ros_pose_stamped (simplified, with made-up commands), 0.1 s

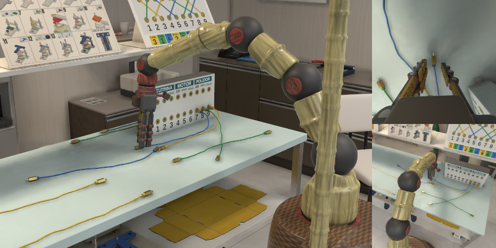R 741 70 856, 4 10 -99, 92 -39 0, 38. Base. Camera -499 1280 1467, 62 -73 -30, -76 -65 0
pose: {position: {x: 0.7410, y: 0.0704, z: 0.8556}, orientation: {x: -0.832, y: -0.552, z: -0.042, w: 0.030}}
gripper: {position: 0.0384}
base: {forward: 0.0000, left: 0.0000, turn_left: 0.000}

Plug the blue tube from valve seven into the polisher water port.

pose: {position: {x: 0.7407, y: 0.0710, z: 0.8457}, orientation: {x: -0.836, y: -0.547, z: -0.043, w: 0.028}}
gripper: {position: 0.0245}
